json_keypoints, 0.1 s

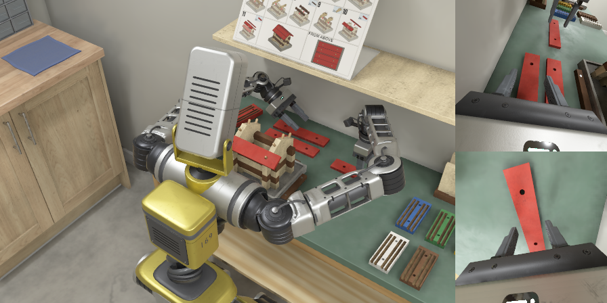R 540 -233 46, 0 0 -100, 100 0 0, 56. L 613 54 50, 2 -86 -51, -100 -2 0, 56. Base. Camera -650 -665 1198, 57 48 -66, 62 -79 -4
{"right": {"points": [540.3, -232.7, 166.2, 502.0, -232.9, 46.3, 577.9, -232.6, 46.1]}, "left": {"points": [610.7, 157.0, 111.6, 574.4, 53.2, 50.3, 650.8, 54.6, 50.2]}, "base": [0.0, 0.0, 0.000]}

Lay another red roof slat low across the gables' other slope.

{"left": {"points": [609.7, 156.4, 110.2, 573.8, 52.8, 48.3, 650.2, 54.5, 48.2]}}
